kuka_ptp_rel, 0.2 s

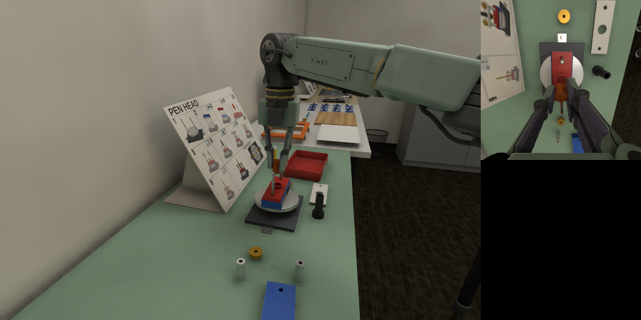R joints -45 109 81 95 71 97 51, 732 -51 939, 1 0 -100, -97 25 -1, 18. Torso joints 590. Camera 761 541 1186, 9 -92 -38, -100 -9 -2

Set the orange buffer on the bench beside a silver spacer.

PTP_REL {A1 0.34, A2 2.17, A3 -1.89, A4 -5.35, A5 -1.57, A6 3.44, A7 3.71}
GRIP(0.5)
